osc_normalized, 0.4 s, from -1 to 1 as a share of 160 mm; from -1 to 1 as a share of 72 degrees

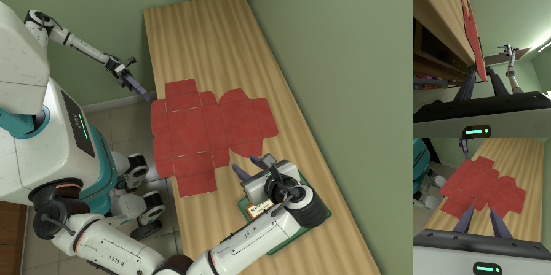R 528 -313 1057, 0 64 -77, 100 0 0, 50. L 356 210 878, 30 -95 -2, -5 -3 100, 44. Base. Camera 353 -449 1685, 17 39 -91, 89 -46 -3

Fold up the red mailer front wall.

[0.000, 0.000, 0.000, 0.000, 0.000, 0.000, 0.22, 0.000, -0.007, -0.095, -0.020, 0.026, -0.003, 0.32, 0.000, 0.000, 0.000]
